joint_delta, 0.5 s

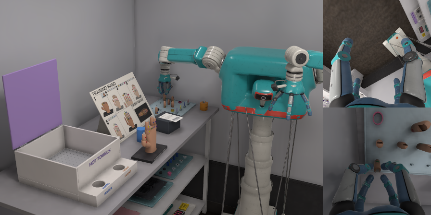R joints 142 135 59 56 83 70 64, -326 -672 63, 1 -1 -100, 69 -72 2, 27, tips 0 -20 123, 21 0 123, 0 20 123, -20 0 123. L joints 102 46 -70 83 -74 101 -30, 488 147 350, 0 0 -100, 0 -100 0, 126, tips 0 73 123, 73 0 123, 0 -73 123, -73 0 123. Torso joints 463. Base. Camera 2021 205 921, -87 -33 -36, -36 93 0

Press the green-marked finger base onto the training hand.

R507522505475501485505501t500500500i501500500m500500500r500500500 B500500500
